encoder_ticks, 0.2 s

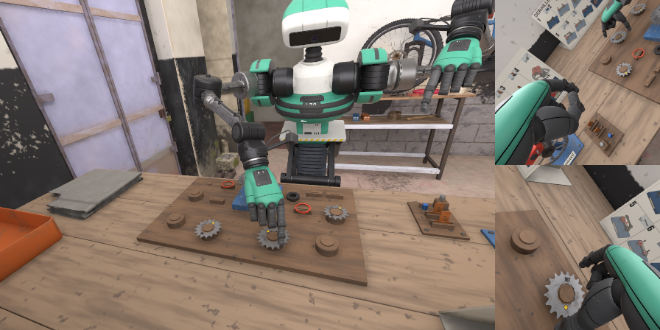R joints 105 28 -107 77 82 -41 26, 652 -54 69, 2 1 -100, 87 49 2, 62, tips 15 -6 124, 15 99 126, 7 43 74, -10 40 66, -22 39 59. L joints 102 94 -61 127 103 -79 11, 395 300 281, 0 -1 -100, -91 42 0, 0, tips 33 -78 94, 29 -110 122, 6 -40 64, -10 -38 59, -22 -37 54. Torso joints 216. Base. Camera 1054 43 421, -85 -31 -43, -29 95 -10
3242,2371,827,2925,2986,1579,2346,62,15,-6,124,15,99,126,7,43,74,-10,40,66,-22,39,59,3205,3122,1359,3494,3225,1151,2179,0,33,-78,94,29,-110,122,6,-40,64,-10,-38,59,-22,-37,54,216,0,0,2048

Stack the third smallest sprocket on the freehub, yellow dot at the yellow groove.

3238,2370,826,2921,2985,1582,2345,61,15,-5,124,15,98,125,7,43,74,-10,40,65,-21,39,60,3205,3122,1359,3494,3225,1151,2179,0,33,-78,94,29,-110,121,6,-40,64,-10,-37,59,-22,-37,54,216,0,0,2048
